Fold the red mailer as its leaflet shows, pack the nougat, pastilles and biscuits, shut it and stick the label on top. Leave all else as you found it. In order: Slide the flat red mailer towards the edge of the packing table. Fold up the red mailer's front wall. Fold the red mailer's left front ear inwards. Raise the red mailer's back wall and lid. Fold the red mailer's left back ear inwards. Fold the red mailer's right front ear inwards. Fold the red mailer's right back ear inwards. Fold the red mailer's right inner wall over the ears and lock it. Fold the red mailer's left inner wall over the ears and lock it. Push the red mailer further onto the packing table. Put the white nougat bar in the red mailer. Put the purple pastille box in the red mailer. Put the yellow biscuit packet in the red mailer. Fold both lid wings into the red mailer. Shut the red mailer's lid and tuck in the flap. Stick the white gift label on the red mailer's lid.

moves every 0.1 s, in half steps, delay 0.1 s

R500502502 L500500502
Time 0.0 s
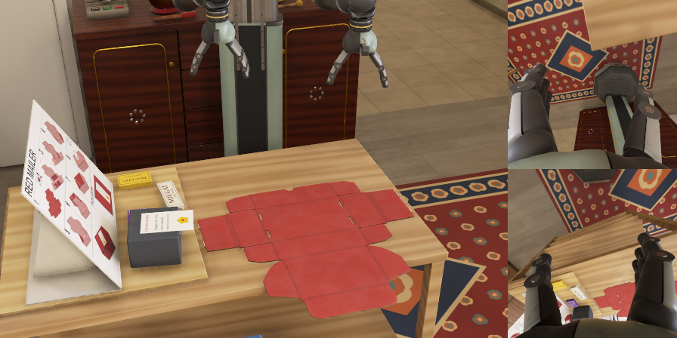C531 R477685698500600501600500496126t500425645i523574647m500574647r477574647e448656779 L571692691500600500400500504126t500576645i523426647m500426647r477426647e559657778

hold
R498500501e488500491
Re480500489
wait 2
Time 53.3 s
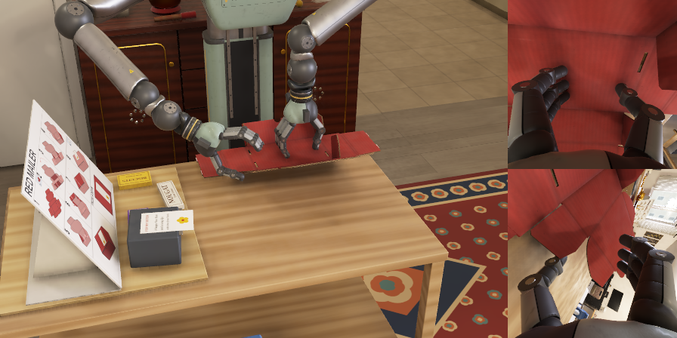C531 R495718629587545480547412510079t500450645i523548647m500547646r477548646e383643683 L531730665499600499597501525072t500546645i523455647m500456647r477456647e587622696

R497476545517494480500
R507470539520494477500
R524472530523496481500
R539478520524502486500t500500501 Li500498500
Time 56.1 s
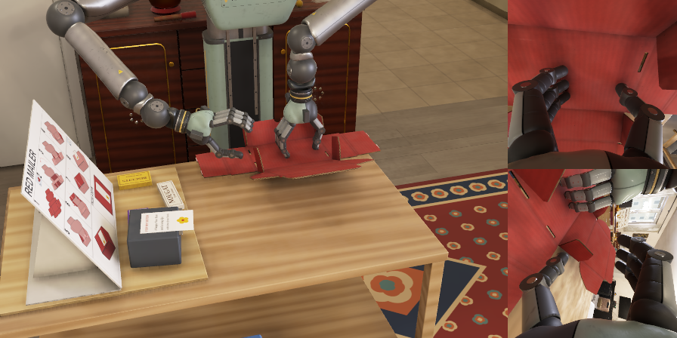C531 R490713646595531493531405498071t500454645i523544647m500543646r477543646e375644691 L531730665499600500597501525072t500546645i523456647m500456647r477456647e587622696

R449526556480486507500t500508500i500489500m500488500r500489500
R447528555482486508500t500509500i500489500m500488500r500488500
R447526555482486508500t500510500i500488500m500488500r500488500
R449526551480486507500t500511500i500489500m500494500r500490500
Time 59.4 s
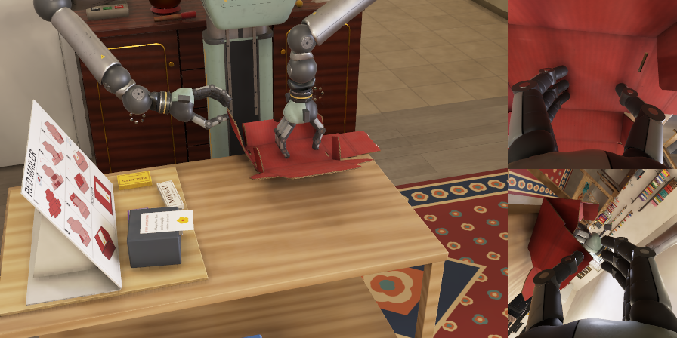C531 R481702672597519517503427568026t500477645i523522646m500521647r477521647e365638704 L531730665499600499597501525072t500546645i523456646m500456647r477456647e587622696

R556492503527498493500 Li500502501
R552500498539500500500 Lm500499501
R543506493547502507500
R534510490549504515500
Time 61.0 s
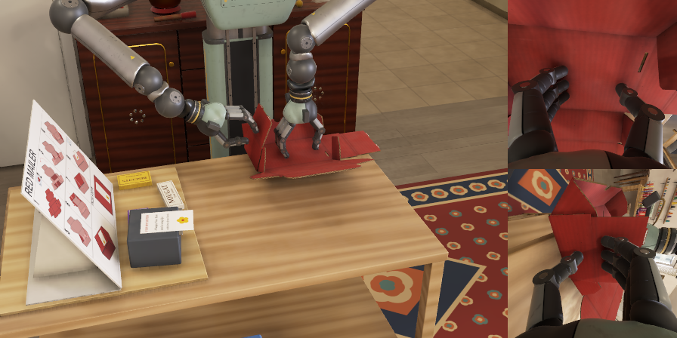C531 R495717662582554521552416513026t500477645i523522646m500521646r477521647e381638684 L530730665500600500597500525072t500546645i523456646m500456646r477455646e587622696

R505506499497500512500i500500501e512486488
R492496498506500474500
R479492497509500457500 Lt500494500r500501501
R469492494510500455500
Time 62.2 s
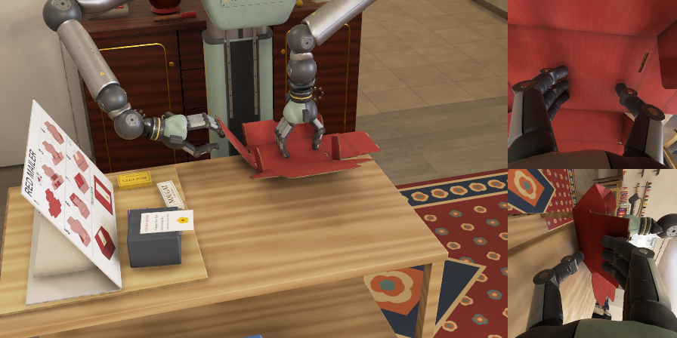C531 R472717655592531524530405508027t500477645i523521647m500522647r477521647e373641694 L530730665499600500597501525072t500546645i523456647m500456647r477455647e587622696

R502502501
R502502501
R500496500499500502500t500499500i500502500m500501500r500501500 L502518504t500496500i500500501m500497500r500500501
R498462496497500512500t500495500i500505500m500505500r500505500 L502500504t500498500i500498500m500495500r500499500
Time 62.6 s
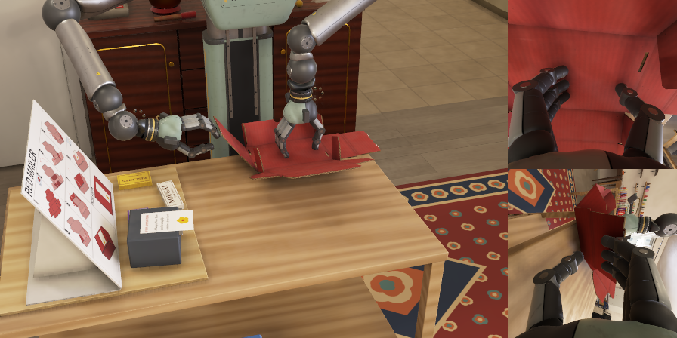C531 R470717654592531524530405508027t500477645i523521647m500522647r477521647e372641694 L530730665499600500597501525072t500546645i523456647m500456647r477455647e587622696

R495426493495500525500t500499500i500501500m500501500r500501500 L502474504t500497500m500496500
R504418498491500532500t500496500i500503500m500503500r500504500 L502432504t500504500i500495500m500496500r500496500e502446508
R516430505491500536500t500494500i500506500m500505500r500506500 L506402506t500510500i500492500m500494500r500493500
R530440508491500539500t500491500i500509500m500509500r500509500 L521400508496502507500t500510500r500493500
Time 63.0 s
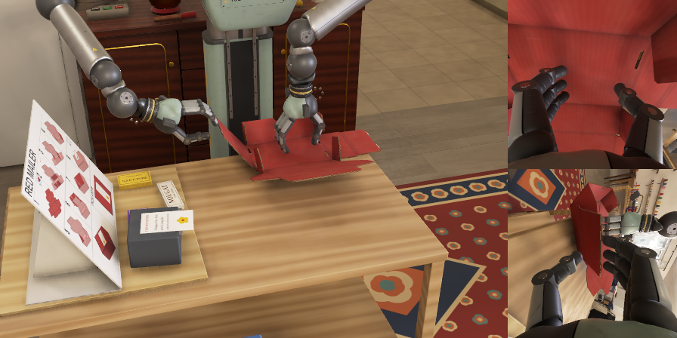C531 R469705653586545522544411511032t500474645i523524647m500524647r477524647e368633698 L531724665500600500597500525074t500544645i523454647m500452647r477454647e588617697

R540448507491500539500t500489500i500511500m500511500r500511500 L540416507492506518500t500508500
R543456506491500536500t500488500i500511500m500512500r500511500e531454463 L567446509487508530500e617472585
R542462508493500533500t500488500i500511500m500511500r500511500 L585468513482510538500e638496613
R547472511492500534500t500499500i500499500m500499500r500499500 L589482510479512543500
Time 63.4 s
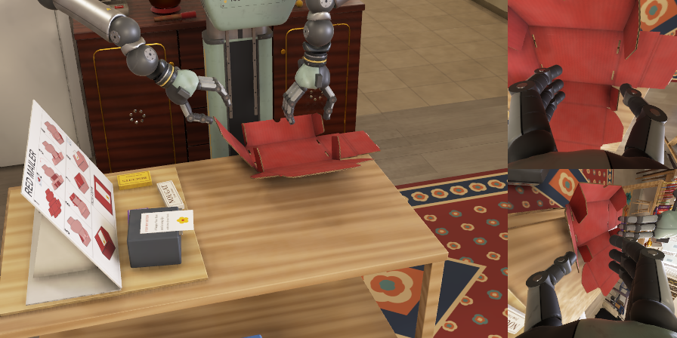C531 R476693654570569517567428517054t500464645i523535647m500536647r477535647e371624694 L539705666487599494597514521089t500554645i523448647m500447647r477448647e605607710

R563488516491498543500t500499500i500500499m500499500r500499500 L586494499477514551500
R578502518488500549500t500497500i500502500m500502500r500502500 L579506488476516553500
R588512519487500550500t500493500i500508500m500508500r500508500 L572516480475514550500
R589518522488500549500t500490500i500510500m500511500r500511500 L561518478478512545500
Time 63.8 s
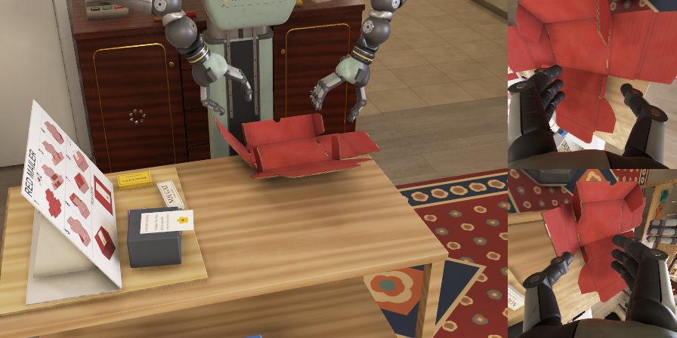C531 R488690656545589511586454522061t500459645i523539647m500538647r477538647e388613679 L556703666452586482586550506090t500554645i523447647m500447647r477447647e632617738

R589526522489500547500t500489500i500511500m500511500r500512500 L555522477478512545500
R586534523488500544500t500488500i500512500m500511500r500512500 L553524477478512545500
R577550522490500538500 L546528476479510543500
R557578517493500524500 L524532470481510537500
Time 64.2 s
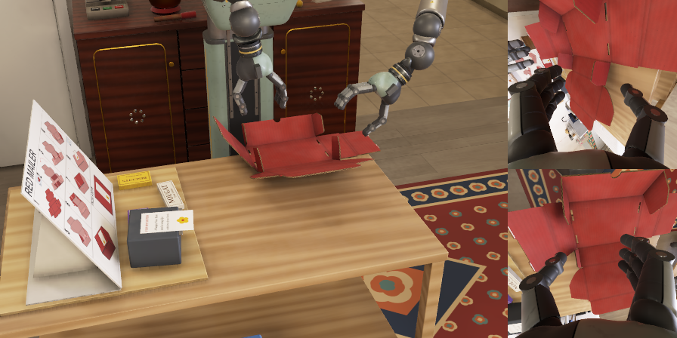C531 R507695660511599503596489524086t500448646i523551647m500551647r477552647e427603665 L568706660424560476564576489090t500555645i523447647m500447647r477447647e637629749

R535602511497500510500t500497499e587548490 L497536466484508532500
R521612508e556562491 L476538461487508527500
R515604506e539564493 L474534469491506520500
R507578504t500499500e517552494 L483520485496502511500
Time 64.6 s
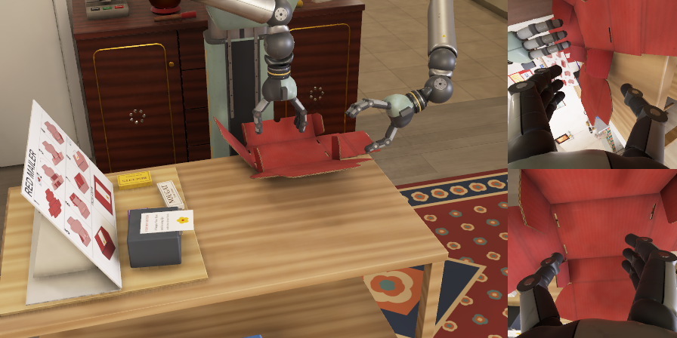C531 R516715662499600500597501524094t500443645i523556647m500555647r477556647e449612663 L570713653410536476541587475090t500555645i523447647m500447647r477447647e633643741

R501554503e503546495
R498536503e499530497
R496530502 Le499496497
R497528501
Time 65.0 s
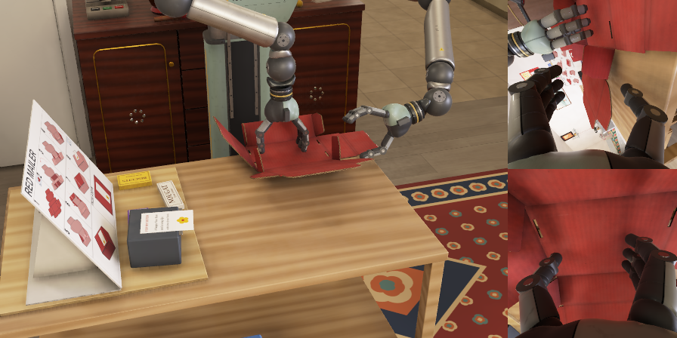C531 R518729663500600500597500525095t500442645i523556647m500555647r477556647e452622662 L568715651408531477536589473090t500555645i523447647m500447647r477447647e631647739

R498524499
hold
R495516501
Rm500502499r500500499
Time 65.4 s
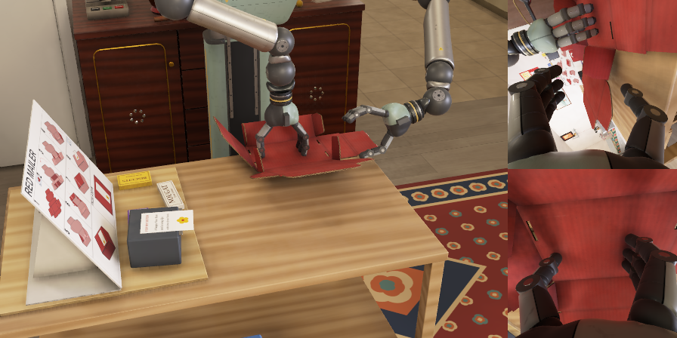C531 R518731663501600500597499525095t500442645i523556647m500555647r477556647e452624662 L568715651408531476537589473090t500555645i523447647m500447647r477447647e630647739

hold
L490504497498502499500
R495518501 L473512491497508501500
R495520501m500500501 L457520486495514504500
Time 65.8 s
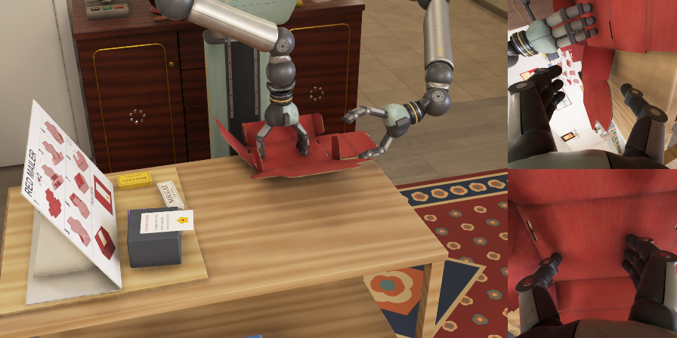C531 R518731663500600500597500525097t500442645i523556647m500557646r477556646e452624662 L567716650408531477536589471090t500555645i523447647m500447647r477447647e630647738

Ri500501500 L450522482495516504500
L450518482495518504500
Rt500501501m500499500 L450510487493522505500
L456504493491524504500t500502500i500498500m500498500r500498500
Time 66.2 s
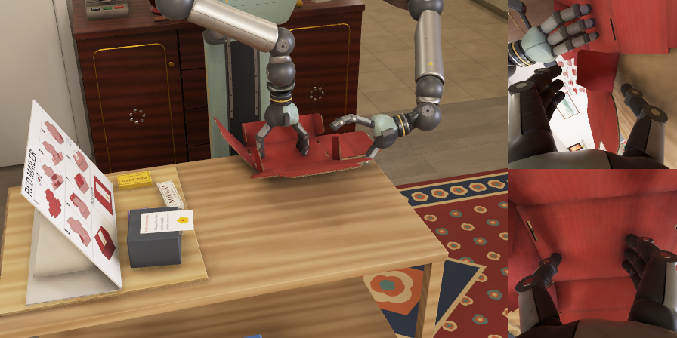C531 R518731663500600500597500525097t500442645i523556646m500557647r477556646e452624662 L556720647404526489529589464090t500555645i523447647m500447647r477447647e623652728

Rm500498500 L466498499490522501500t500506500i500494500m500495500r500494500
L478490506488518500500t500509500i500491500m500491500r500491500
R495520501 L488484516484514500500t500511500i500489500m500489500r500489500
L494478522482512499500t500509501i500489500m500489500r500489500
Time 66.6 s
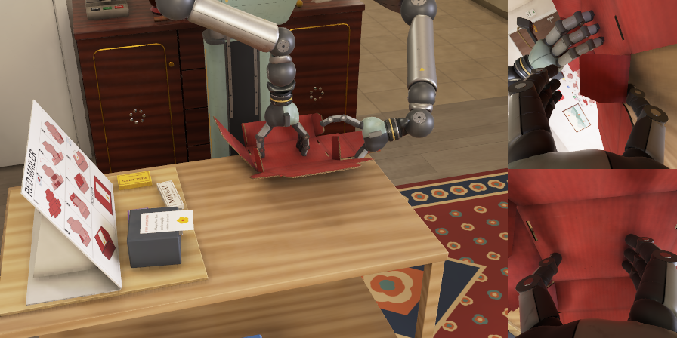C531 R518731663500600500597500525097t500442645i523556646m500557646r477556646e453624662 L550718648403525502521585452103t500561645i523440647m500440647r477440647e616652720

L494478526482510499500t500514499i500489500m500490500r500490500
Rt500502501i500501501m500498501r500500501 L492480525482510499500t500514498i500490499m500490499r500490499
L493480528482512499500t500511497
L493486528479514497500t500504498i500497499
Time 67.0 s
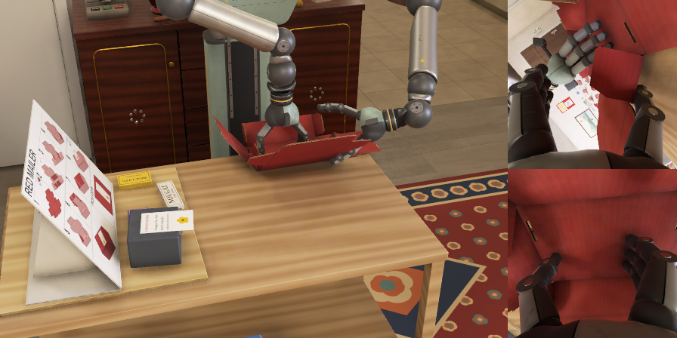C531 R518731663500600500597500525097t500442645i523555646m500557646r477556646e453624662 L549714654404526506517578439126t500577644i523426647m500426646r477426646e620647722

Ri500502501 L496494527473516496500t500498501
Rm500497501 L498502527468516495500
L499510530462518494500t500496502
Rt500503500m500497500 L499514530460518493500i500499499m500499499r500499499
